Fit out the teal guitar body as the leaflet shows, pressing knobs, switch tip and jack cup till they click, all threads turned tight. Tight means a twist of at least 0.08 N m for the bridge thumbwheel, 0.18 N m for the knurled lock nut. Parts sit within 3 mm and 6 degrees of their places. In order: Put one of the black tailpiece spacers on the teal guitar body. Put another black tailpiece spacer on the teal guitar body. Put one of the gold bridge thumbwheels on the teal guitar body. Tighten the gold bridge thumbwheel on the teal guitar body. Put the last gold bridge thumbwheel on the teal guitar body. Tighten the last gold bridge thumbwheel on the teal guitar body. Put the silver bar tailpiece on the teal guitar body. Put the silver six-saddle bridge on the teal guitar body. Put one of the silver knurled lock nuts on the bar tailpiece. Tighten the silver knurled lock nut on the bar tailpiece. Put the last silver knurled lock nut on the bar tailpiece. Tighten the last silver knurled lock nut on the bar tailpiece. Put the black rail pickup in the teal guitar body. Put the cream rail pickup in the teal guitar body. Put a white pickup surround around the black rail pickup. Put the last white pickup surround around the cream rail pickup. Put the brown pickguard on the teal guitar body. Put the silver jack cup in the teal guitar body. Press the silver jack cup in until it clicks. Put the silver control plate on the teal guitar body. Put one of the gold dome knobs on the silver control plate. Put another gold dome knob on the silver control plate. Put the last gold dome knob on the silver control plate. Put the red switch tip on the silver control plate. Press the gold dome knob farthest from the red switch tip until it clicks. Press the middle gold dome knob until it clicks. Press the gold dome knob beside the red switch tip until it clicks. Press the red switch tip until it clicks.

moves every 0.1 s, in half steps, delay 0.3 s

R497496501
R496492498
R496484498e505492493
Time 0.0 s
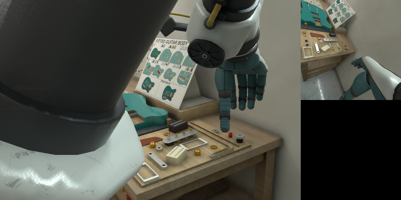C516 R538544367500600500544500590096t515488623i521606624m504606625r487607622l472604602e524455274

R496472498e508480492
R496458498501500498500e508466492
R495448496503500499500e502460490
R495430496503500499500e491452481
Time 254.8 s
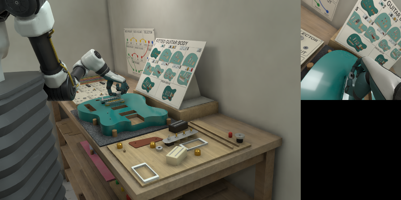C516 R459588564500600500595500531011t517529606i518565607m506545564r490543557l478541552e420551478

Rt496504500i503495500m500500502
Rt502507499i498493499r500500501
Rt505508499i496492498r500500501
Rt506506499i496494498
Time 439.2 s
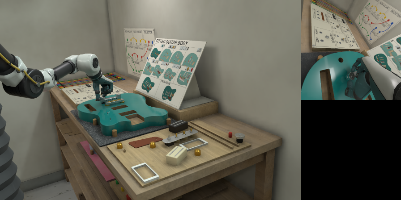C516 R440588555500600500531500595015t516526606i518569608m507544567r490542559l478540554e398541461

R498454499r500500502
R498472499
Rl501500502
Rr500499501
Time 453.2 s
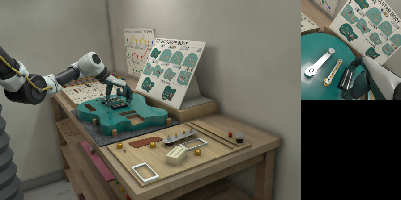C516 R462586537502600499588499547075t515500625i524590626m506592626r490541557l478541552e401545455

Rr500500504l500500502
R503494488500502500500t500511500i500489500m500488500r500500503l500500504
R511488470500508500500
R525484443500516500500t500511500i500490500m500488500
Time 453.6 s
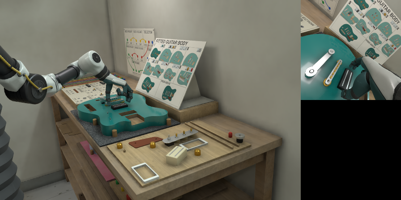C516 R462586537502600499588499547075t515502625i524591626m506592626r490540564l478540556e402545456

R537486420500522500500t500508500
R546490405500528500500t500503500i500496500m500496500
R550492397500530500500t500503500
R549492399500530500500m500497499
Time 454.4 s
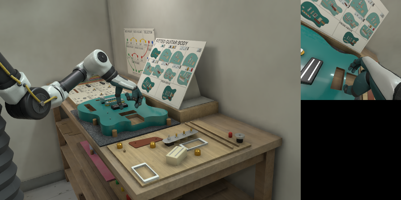C516 R478583506501600499598499518042t515518624i524576626m506575625r490540566l478539560e411554436

R550498397497530501500
R549498399497530501500
R550500397500530500500
R549500399500528500500
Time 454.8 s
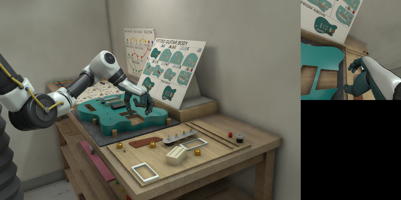C516 R488583487501600500600499498043t515518625i524576625m506576625r490540566l479539560e418555424

R549500399500528500500
R550502397500530500500
R550504397500530500500
R548506401500530500500
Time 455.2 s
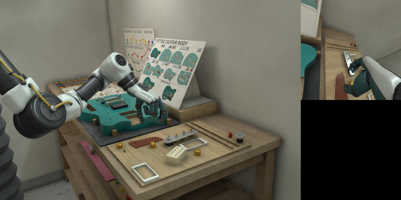C516 R500584463500600499597500475044t515518625i524576625m506577625r490540566l479539560e434549402

R547510403500530500500
R542516416500526500500
R531522435498518499500
R519518462498510499500
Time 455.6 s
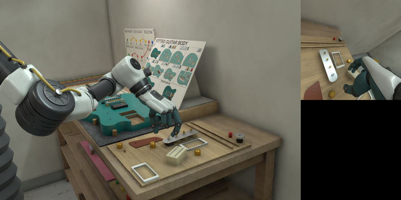C516 R511586442500600500589500454044t515518625i524576625m506577625r490540566l479539560e445537384

R507508484500506500500
hold
hold
hold
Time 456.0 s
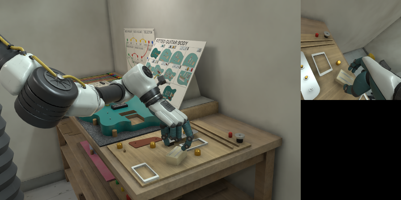C516 R516590433500600500584500446044t515518625i524576625m506577625r490540566l479539560e448532380

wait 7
R499498502
hold
hold
hold
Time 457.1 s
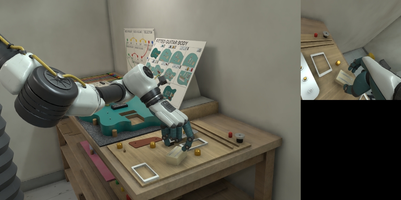C516 R516590432500600500584500446044t515518625i524576625m506577625r490540566l479539560e448532380

R499508502
R500520500
R498524499
R497520501
R497510501
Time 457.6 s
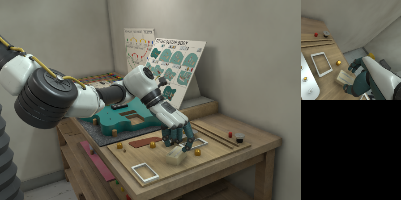C516 R516592433500600500584500446044t515518625i524576625m506577625r490540566l479539560e447533380

hold
hold
hold
hold
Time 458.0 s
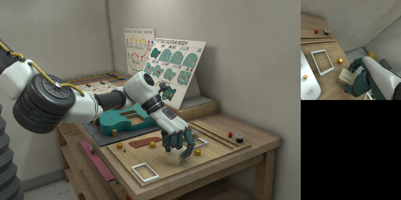C516 R516596432499600500584500446044t515518625i524576625m506577625r490540566l479539560e445536382

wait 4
Rt500506500i500495500m500496500
hold
Rt500506500i500495500m500496500
Rt500499499i500498500m500496500
Ri500501500m500499500
Rt500508499i500497500m500498500r500500499l500500499
Rt501516497i499494499m500497499r500500497l500500497
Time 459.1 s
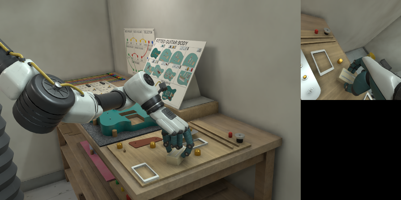C516 R516596432500600500584500446036t515522625i524572625m506573625r490540566l479539560e445536382

Rt501520496i499491498m500493498
R499488502498498499500t501517496m500492497r500500497
R499470502i499490498m500491497r500500497l501500498
R495452511500492500500r500500497l501501498
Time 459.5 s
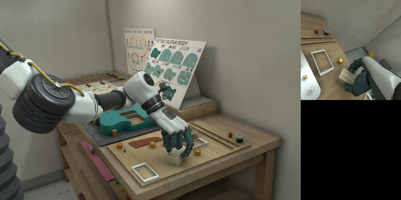C516 R516596432500600500584500446034t515523624i524572626m506572625r490540565l479540559e445536382

R485442524500480500500t502517496r500500497l501500498
R478448534500468500500i499491498r500500497l500500498
R477460542500464500500
R475472546500462500500r500501497l500500498
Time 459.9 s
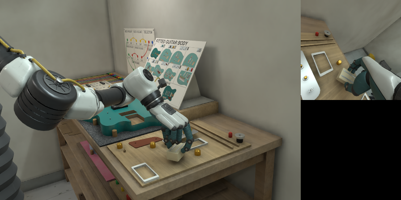C516 R516591433500600500585500448033t515523624i524571625m507572625r490540561l479540556e447533380

R476480544500462500500
R478482545500460500500
R478484545500460500500r499501499l500501499
R476486544500462500500
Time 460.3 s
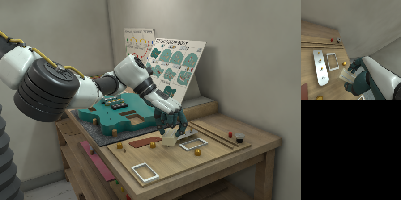C516 R511582442500600499597500474033t515523624i524571625m507572625r490540558l479540553e450527376

R474488545500462500500
R476490544502462501500m499492498r500502499l500501499
R478490545502462501500
R478490545500460500500
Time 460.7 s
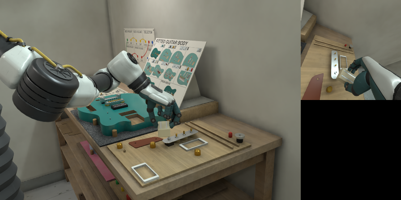C516 R507580450500600499600500499033t515523624i524571625m507572625r490541557l479541552e450528376

R475492546500460500500
R475492546500462500500
R476494544500462500500
R476492544500460500500
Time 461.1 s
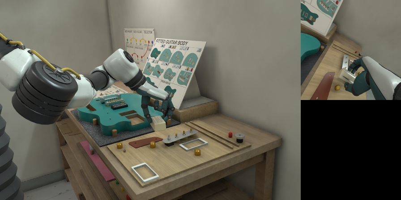C516 R503579459500600499596500526033t515523624i524571625m506572625r490543556l478542551e449529377

R476494544502462501500
R476494544502462501500
R476496544500462500500
R476494544501462498500
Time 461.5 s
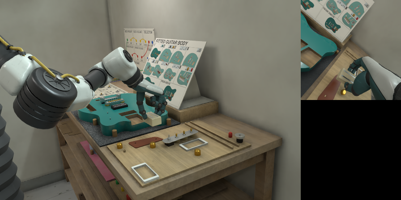C516 R497578469500600499583500556033t515523624i524571625m506572625r490543556l478542551e447534381

R476496544501462498500
R476496544500462500500
R476496544500462500500
R476496544500460500500
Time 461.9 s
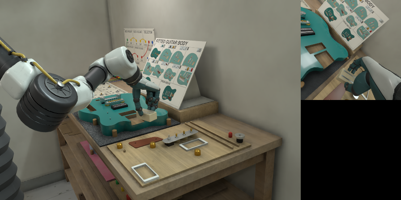C516 R493578478500600500565500576033t515523624i524571625m506572625r490543556l478542551e445538387

R476496544500460500500
R476496544500462500500
R477498542500462500500
R476498544500460500500
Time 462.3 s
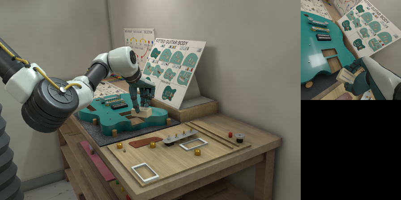C516 R488578486500600500544500590033t515523624i524571625m506572625r490543556l478542551e444541393

R476498544500460500500
R477500542500462500500
R477500542502462501500
R475500542503462499500
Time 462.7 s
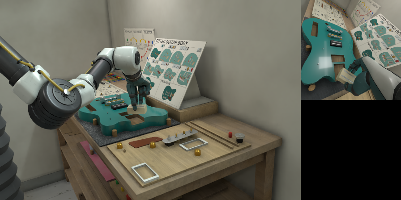C516 R484578495500600499517501599033t515523624i524571625m506572625r490543556l478542551e442543403

R475500542501462498500
R475502542500462500500
R476504544500462500500
R478510540500464500500
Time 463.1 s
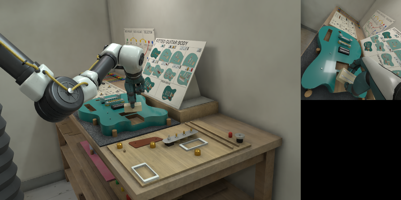C516 R479579506500600500485500599033t515523624i524571625m506572625r490543556l478542551e440544419

R479518537500468500500
R485516524500476500500
R492506509501488498500
R496496500
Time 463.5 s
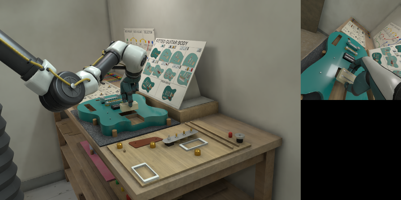C516 R474582514500600500460500592033t515523624i524571625m506572625r490543556l478542551e438542433

hold
hold
hold
hold
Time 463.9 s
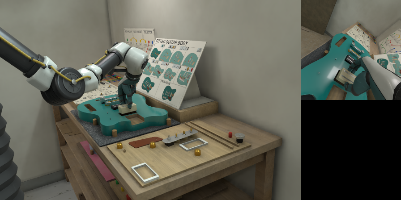C516 R473584517500600500452500588033t515523624i524571625m506572625r490543556l478542551e437541435

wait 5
R497496497
R495496496
hold
hold
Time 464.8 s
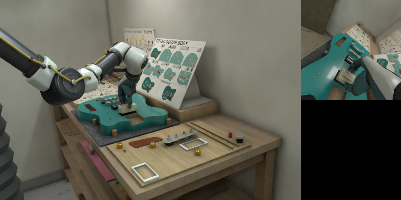C516 R473583517500600500453500588033t515523624i524571625m506572625r490543556l478542551e437541435

hold
R499496497
R499498497
R497500497
R497504497
R496504498
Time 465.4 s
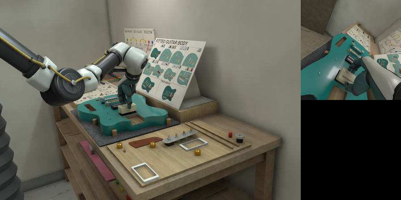C516 R473584516500600500453500588033t515523624i524571625m506572625r490543556l478542551e437541435

R498506499
R498506499
R498504499
R496504498
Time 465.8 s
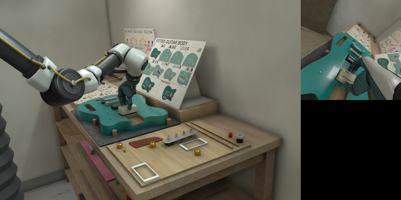C516 R473585516500600500453500588033t515523624i524571625m506572625r490543556l478542551e437542434

R496504498
R496506498
R498504499
R498504499
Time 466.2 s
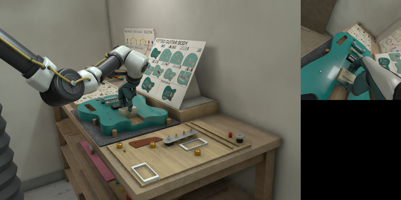C516 R473587516500600500453500588033t515523624i524571625m506572625r490543556l478542551e437542435

R498504499
R496504498
hold
hold
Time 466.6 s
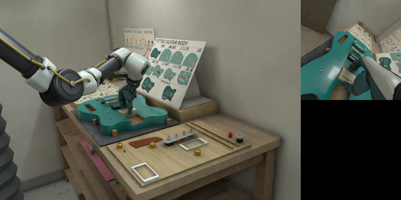C516 R473589516500600500453500588033t515523624i524571625m506572625r490543556l478542551e436542435

Rt501513497i499493498m500494498
Rt500504499i500498499m500498499
Rt500499500i500501500m500501500
Rt500497500i500503500m500503500
Rt500496500i500504500m500504500
hold
Ri500503500
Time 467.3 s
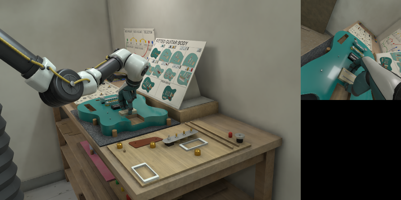C516 R473590516501600500453500588036t515522624i524573625m506573625r490543556l478542551e436542435

Ri500503500m500502500
hold
R498488499i500502501
R498480499
R498470499t500499500i500499500m500499500r500499502l500499501
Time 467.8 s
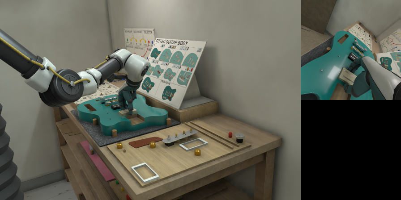C516 R473590516500600500453500588043t515519624i524577625m506577625r490543556l478542551e436542435

R498466499r500498506l501498505
R496476498r500499505l500499504
Rr500499503l500499503
R496496498r500500502l500500502
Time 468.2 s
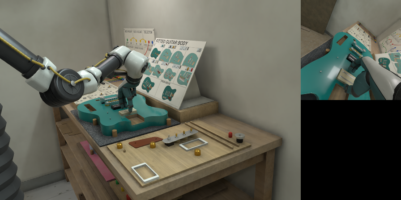C516 R473585516501600500453500588043t515518624i524577625m506577625r490542558l478541553e437542434

R497496501r500500502
Rr500500502l501500502
Rt505502501i500504500m500501501
Rt529516498i501520499m500511502r500498507l500500501
Rt549538486i502542491m500540500r499504531l500498513
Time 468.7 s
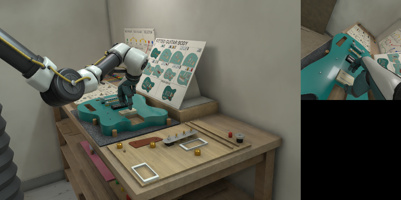C516 R473584516500600500453500588043t515518624i524576625m506576625r490541562l478540556e437541434

Rt548557468i502554479m499561488r494542555l493518541
Rt520565456i502545474m498560477r491596534l482561541
Rt494552461i501524482m498537477r490597502l480582513
Rt485530478i500509491r499562478l484562489
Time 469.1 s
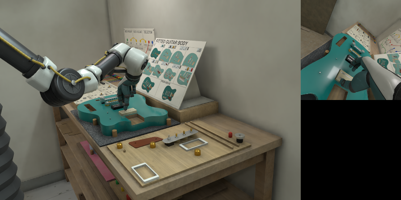C516 R473584516501600500453500588049t555541619i525607621m506603628r491540584l479538565e437541435

Rt493509493i499498502m500503497l495525485
Rt497494505i493477519m499479515r502496503l498504496
Rt493478513i490445529m499432520r503451520l503480512
Rt482465512i493421521m501401488r506409501l512443511
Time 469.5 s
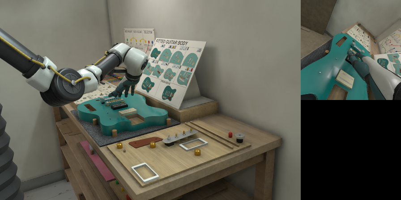C516 R473584516500600500453500588030t560601575i526641599m504652604r481641601l458617591e437541435

Rt470456502i497431507m502420458r507412462l519425481
Rt472465495m503461452r505449451l515444461
Rt481478494i500484497
Rt490489497l503497485
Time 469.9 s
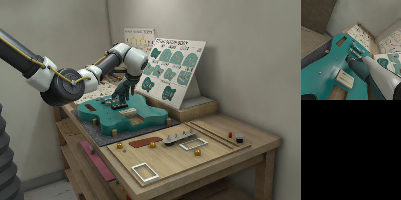C516 R473584516501600500453500588000t551582588i517590628m503583622r485591620l462594603e437541435

Rt496497497i500498499r500500494l501499494
Ri500498500l500500495 B501498497
Rt499499498 B503493487
B507485472
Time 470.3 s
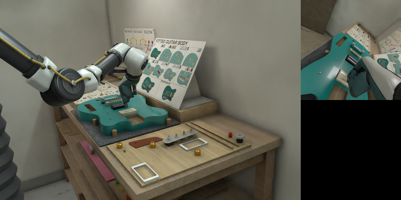C516 R473584516500600500453500588000t523546583i517550625m506544575r490540571l477538564e437541435

B511477457
B513471446
B515466437
B516462430
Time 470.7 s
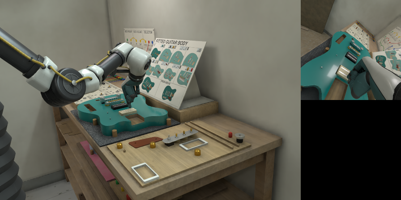C516 R479584511501600500456500590000t522545581i517548624m506544574r490540567l477538559e441541431

B516461428
B516461428
B516463432
B515466437
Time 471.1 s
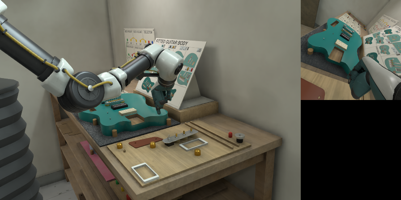C516 R510584485500600500473500596000t521544580i517547624m506544574r490540567l477538559e457541414

R495496502498500499500 B512472447
B509479460
B506486474
B503494488
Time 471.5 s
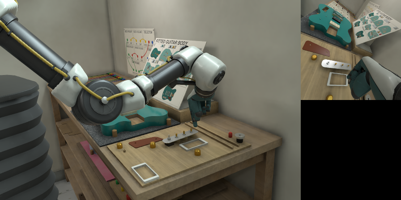C516 R537584450500600500494500600000t521544580i517547624m506544574r490540567l477538559e470542391

hold
hold
hold
R502498496
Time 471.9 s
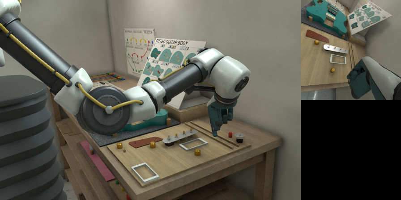C516 R546584434500600500502500600000t521544580i517547624m506544574r490540566l477538559e474542381

hold
hold
hold
hold
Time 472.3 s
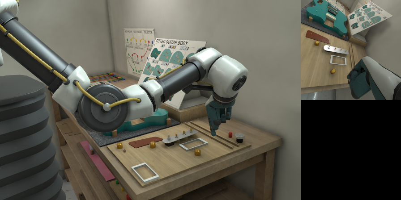C516 R545584434501600499502501600000t521544580i517547624m506544574r490540566l477538559e474541381

hold
hold
R484492511508492501500
R471490520515486505500
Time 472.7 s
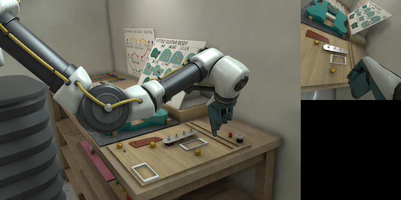C516 R545584434501600499502501600000t521544580i517547624m506544574r490540566l477538559e474541381

R462492527519480506500
R457498533523476508500
R455504537524476510500
R455514537524476510500
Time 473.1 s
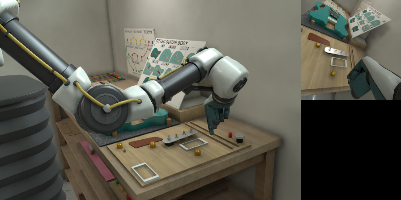C516 R542583437498600506496494600000t521544580i517547624m506544574r490540566l477538559e473542380

R456530535523476512500
R460546532521478511500
R471550522514486508500
R484546511507492503500
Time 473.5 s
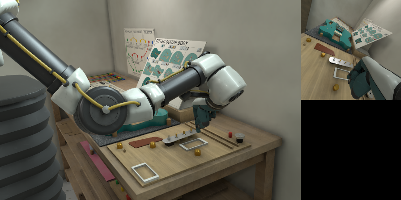C516 R534585444490598520481479596000t521544580i517547624m506544574r490540566l477538559e473542381

R495528502
hold
hold
R496496500
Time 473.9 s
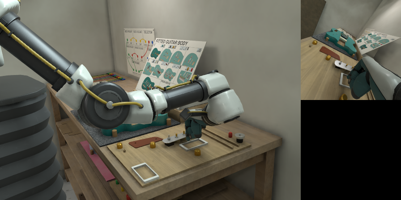C516 R528596449481594529472467590000t521544580i517547624m506544574r490540566l477538559e475541387

hold
hold
hold
hold
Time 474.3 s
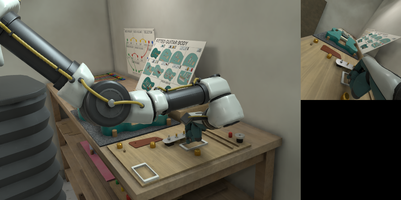C516 R528597449481594529472467590000t521544580i517547624m506544574r490540566l477538559e474541387

hold
R496504500
R496512500
R496514500
R497512501
hold
R496500498500500500500
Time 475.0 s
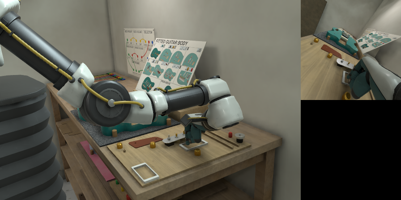C516 R527599449481594529472467590000t521544580i517547624m506544574r490540566l477538559e475540388

R492496494
R486496492
R483496488
R481496487
